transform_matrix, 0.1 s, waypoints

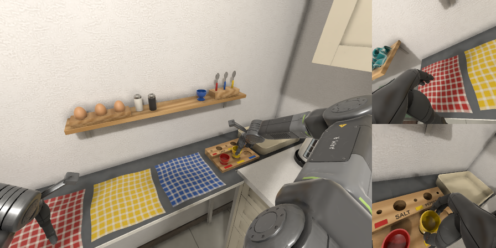R 292 -747 72, 24 7 -97, 27 -96 0, 43, tips 15 16 124, 24 75 126, 7 73 125, -10 43 56, -22 42 51. L 512 -17 136, 0 0 -100, -100 0 0, 96, tips 15 12 123, 21 -106 124, 4 -106 125, -13 -107 122, -28 -104 102. Base. Head -49 30. Camera 51 -72 603, 57 -65 -50, -75 -66 0
right matrix: 0.932 0.266 0.245 0.292 0.256 -0.964 0.072 -0.747 0.255 -0.005 -0.967 0.072; gripper: 0.043; thumb: 0.015 0.016 0.124; index: 0.024 0.075 0.126; middle: 0.007 0.073 0.125; ring: -0.010 0.043 0.056; little: -0.022 0.042 0.051
left matrix: 0.001 -1.000 -0.001 0.512 -1.000 -0.001 0.002 -0.017 -0.002 0.001 -1.000 0.136; gripper: 0.096; thumb: 0.015 0.012 0.123; index: 0.021 -0.106 0.124; middle: 0.004 -0.106 0.125; ring: -0.013 -0.107 0.122; little: -0.028 -0.104 0.102
base: 0.000 0.000 0.000
head: -0.851 0.519

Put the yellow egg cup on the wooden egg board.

right matrix: 0.930 0.263 0.258 0.292 0.254 -0.965 0.067 -0.749 0.266 0.003 -0.964 0.070; gripper: 0.028; thumb: 0.016 0.029 0.122; index: 0.023 0.067 0.124; middle: 0.006 0.067 0.124; ring: -0.010 0.042 0.056; little: -0.021 0.041 0.052
left matrix: 0.001 -1.000 -0.001 0.513 -1.000 -0.001 0.001 -0.016 -0.001 0.001 -1.000 0.135
